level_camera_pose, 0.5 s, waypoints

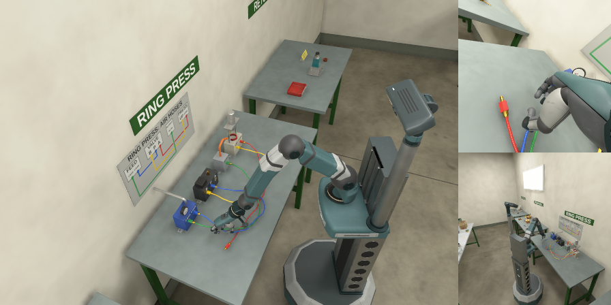R -126 1421 902, -3 100 -9, -100 -3 -1, 14, tips 17 26 106, 17 67 107, 6 43 74. Base. Camera 1473, -5 70 72, 100 7 0
R469855475497600491400497499014t500500500i500500500m500500500 B500500500

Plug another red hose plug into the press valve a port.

R478858473483589458408501540014t500499500
